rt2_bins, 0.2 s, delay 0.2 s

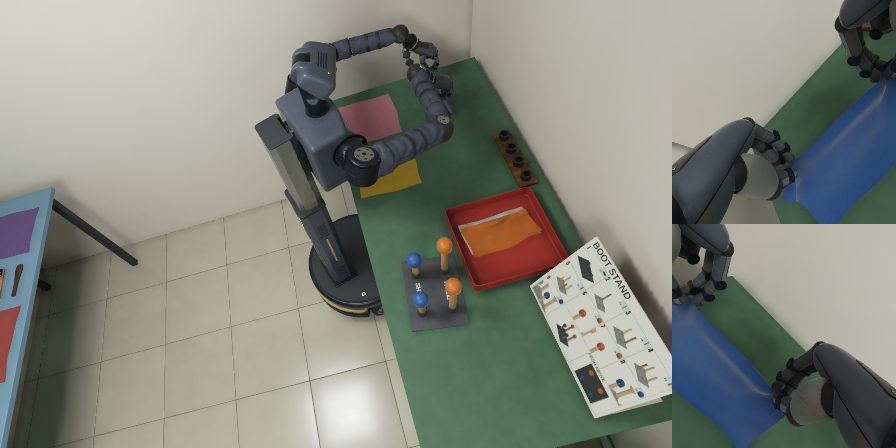R 605 101 104, 5 -3 -100, 99 -12 6, 0, tips 16 41 123, 23 54 125, 6 52 125, -10 43 56, -22 41 51. L 664 271 104, 6 -1 -100, -85 52 -6, 0, tips 20 -42 123, 24 -61 124, 8 -48 126, -10 -42 56, -22 -42 51. Base. Camera -224 -1051 1489, 9 53 -84, 85 -48 -21

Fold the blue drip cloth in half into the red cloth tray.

0 142 124 137 127 123 129 255 128 128 128 128 128 128 128 128 128 128 128 128 128 128 128 143 123 136 127 123 127 255 128 128 128 128 128 128 128 128 128 128 128 128 128 128 128 128 128 128
